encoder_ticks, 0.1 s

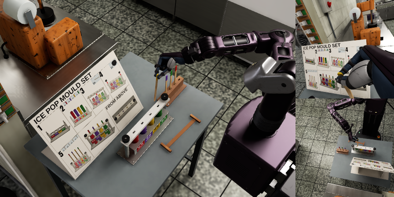R joints 68 66 -73 124 69 -31 81, 473 -80 335, -3 82 -57, 100 3 0, 0, tips 13 31 104, 14 43 105, 5 37 60, -8 34 53, -18 33 48. Torso joints 758. Base. Camera -35 510 1220, 41 -44 -80, -72 -69 1
2824,2800,1220,3459,2830,1699,2973,0,13,31,104,14,43,105,5,37,60,-8,34,53,-18,33,48,758,0,0,2048

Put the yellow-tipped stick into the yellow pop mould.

2768,2740,1236,3486,2662,1666,3109,0,13,33,104,14,40,104,5,37,60,-8,34,53,-18,33,48,758,0,0,2048
